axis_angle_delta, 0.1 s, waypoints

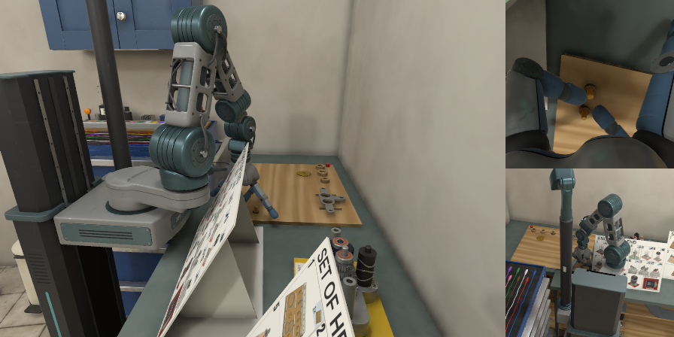R 320 155 828, 0 0 -100, 50 86 0, 18, tips 0 -19 126, 124 0 139, 0 18 126, -123 0 139. Base. Camera 447 -700 1292, -10 93 -36, 99 11 0

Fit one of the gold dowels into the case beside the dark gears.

position: 0.0 -0.1 -0.6; gripper: 1.2; thumb: 0.0 0.3 -0.2; index: -0.2 0.0 0.2; middle: 0.0 -0.5 -0.4; ring: 0.0 0.0 0.1
base: 0.0 0.0 0.0
